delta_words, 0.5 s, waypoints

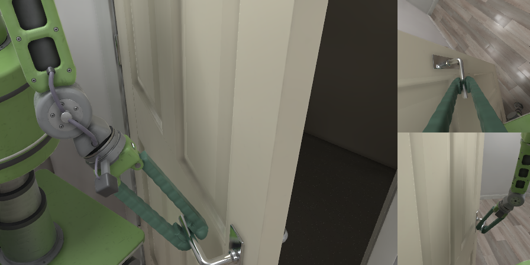R -16 639 511, 56 83 -3, -79 52 -33, 11. Camera 1657, 0 63 78, 100 0 0

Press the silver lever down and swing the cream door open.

R left 6 up 10 ccw 1 open 31
